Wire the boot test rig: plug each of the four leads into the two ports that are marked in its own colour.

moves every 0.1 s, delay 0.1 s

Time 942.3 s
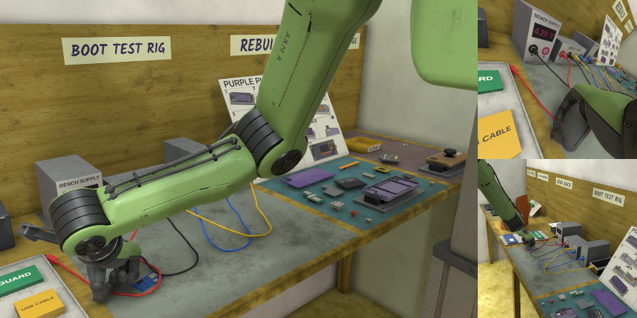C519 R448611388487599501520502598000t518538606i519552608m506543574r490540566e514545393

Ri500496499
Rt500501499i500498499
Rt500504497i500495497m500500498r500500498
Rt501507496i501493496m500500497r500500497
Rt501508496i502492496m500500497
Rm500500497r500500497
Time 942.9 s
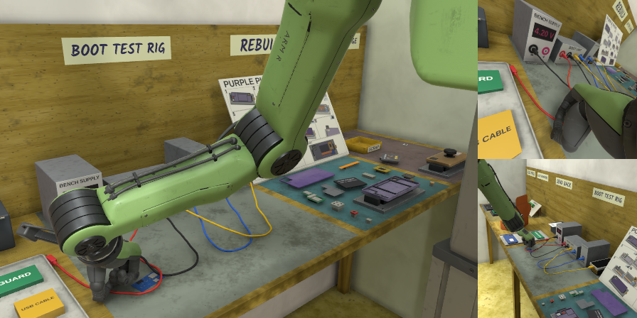C519 R448611389487599501520502598000t517538606i519551607m506543572r490540565e514545393

Rm500500497r500500497
Rm500500497
Rm500500497r500500497
Rm500500497
R500501500m500500497r500501497
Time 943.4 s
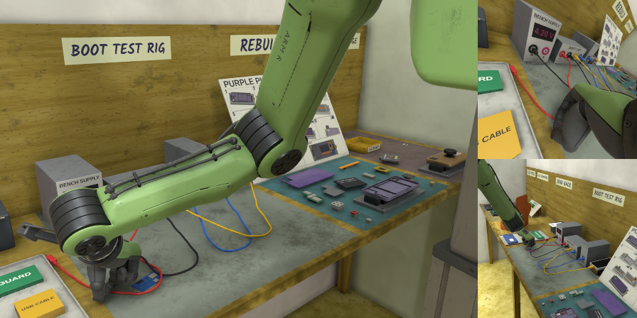C519 R448611389487599501520502598000t518538606i519551607m506544568r490540560e514545393

R500500501500499500500m500500497
R500498502500495500500r500501498
R500496503499489500500m500501498r500501498
R501495503499485500500t501509496
R505495502499484500500t501508496i501494496r500501499
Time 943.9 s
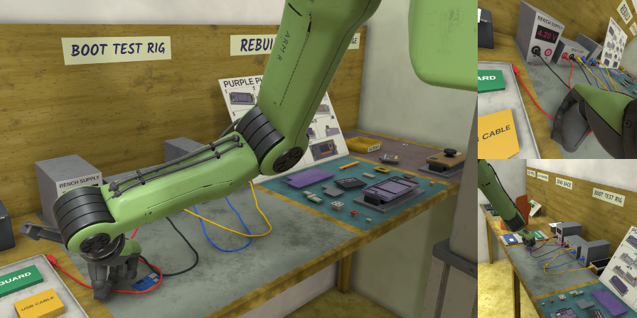C519 R448610389487599499510502599000t517538606i519551608m506544564r490542556e517543397

R512495499499485498500t501505498i501496498m500501499
R519495497500487497500m500501500
R524497496500491496500m500500501r500500501
R527498496500495496500m500499502
R529499497500495495500r500500502
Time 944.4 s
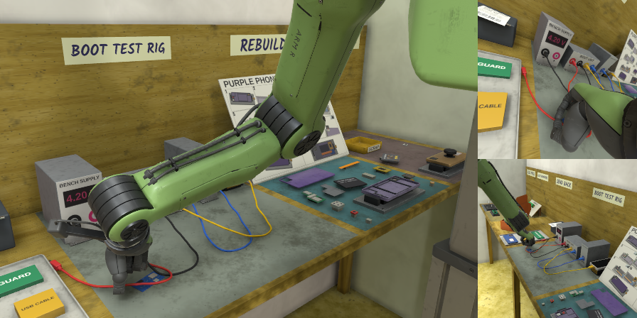C519 R457608389492600496488503599000t518538607i520551608m506545564r490543556e525539404

R528500498500493495500
R526501499499490495500
R524501500499487495500
R522502502499485495500
R519504503498484495500
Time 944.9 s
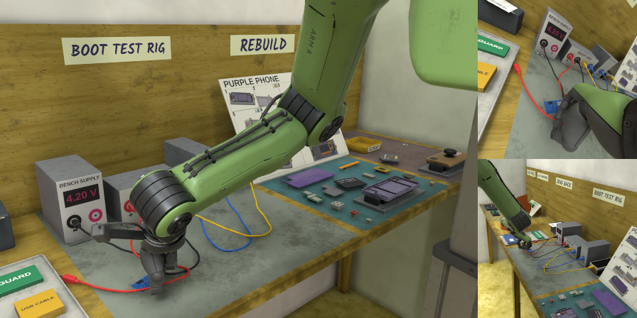C519 R471608388501600495472505596000t518538607i520551608m506544565r490543558e534534410

R515506502498486496500
R511506501498489497500
R506504500499493498500
hold
hold
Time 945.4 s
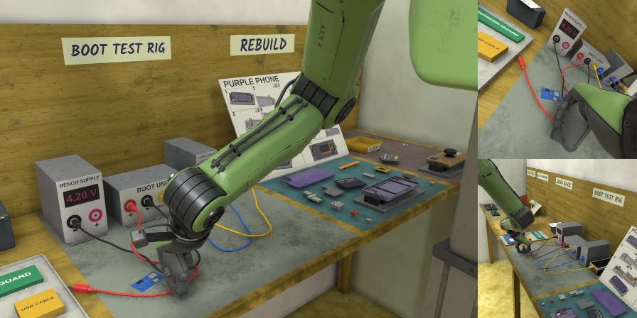C519 R477610390508599494454509588000t518538607i520551608m506544565r490543558e538530414

hold
hold
R501500500t500504498i500497498m500500501r500499501
Rt500500499i499502499m500499505r500498504
Rt500496499i499508499m500500506r500498507
Rt500495500i499509500m500498505r500498507
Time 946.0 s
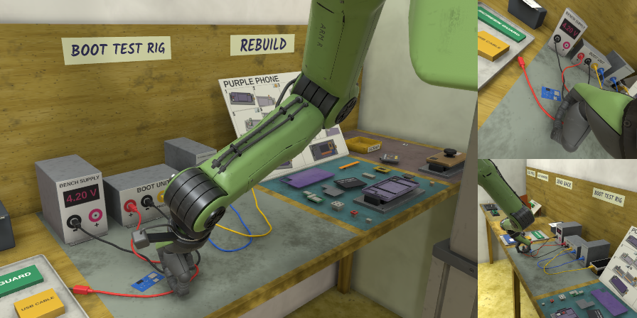C519 R477610389508599494454509588000t517538606i519552608m507543567r490541560e538530414

Ri499508500m500499504r500500504
Rm500499503r500500502
Ri500501500
Rm500501502
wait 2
R499490498501499501500t500492501i499508500
